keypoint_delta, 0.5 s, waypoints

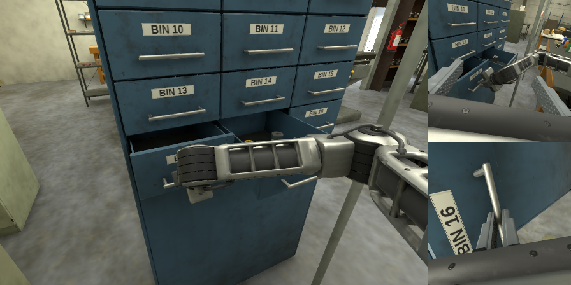R -55 343 429, -13 69 71, 29 71 -64, 10. L -216 70 159, 68 7 73, 72 8 -69, 110. Camera 384, 0 48 88, 100 0 0

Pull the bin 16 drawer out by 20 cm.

R538499416502507494497493506 L500500499501500501501499501
